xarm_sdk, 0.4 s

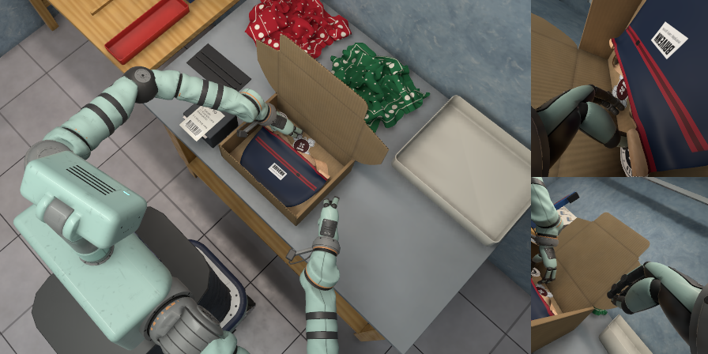R 498 -226 191, 61 36 -71, 61 36 71, 0, tips 11 39 102, 21 39 104, 3 41 106. L 622 45 18, 30 12 -95, -38 93 0, 44, tips 13 -11 104, 18 -66 105, 4 -68 105. Base. Camera 165 -379 1367, 22 25 -94, 71 -70 -3
right.set_servo_cartesian([498.2, -226.1, 190.8, 134.9, -0.1, 120.4])
right.set_gripper_position(0)
right.move_thumb(11.0, 38.5, 101.5)
right.move_index(20.6, 38.9, 103.7)
right.move_middle(2.6, 41.0, 106.1)
left.set_servo_cartesian([621.7, 44.7, 18.5, 179.8, 18.8, -157.9])
left.set_gripper_position(462)
left.move_thumb(12.9, -10.5, 104.4)
left.move_index(18.0, -65.8, 105.4)
left.move_middle(3.5, -68.1, 105.4)
base.move(0.0, 0.0, 0.0)

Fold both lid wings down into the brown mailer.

right.set_servo_cartesian([498.4, -226.1, 190.7, 134.9, -0.1, 120.4])
right.move_thumb(8.3, 36.1, 102.2)
right.move_index(19.6, 37.9, 103.7)
right.move_middle(2.6, 41.2, 106.2)
left.set_servo_cartesian([628.4, 40.3, 59.2, 180.5, 18.4, -156.2])
left.set_gripper_position(468)
left.move_thumb(12.8, -10.7, 104.4)
left.move_index(18.2, -67.3, 105.4)
left.move_middle(3.6, -68.6, 105.0)
